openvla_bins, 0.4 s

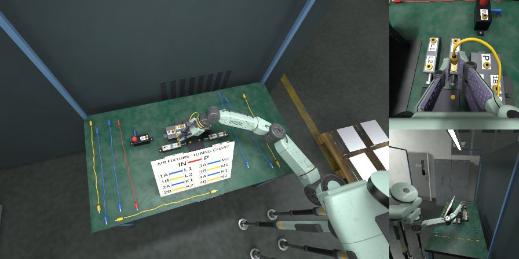R -77 48 1157, -70 52 49, -34 -85 41, 12. Base. Camera 1189, 8 -43 -90

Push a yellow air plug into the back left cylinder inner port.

128 129 130 127 127 128 0 128 128 128
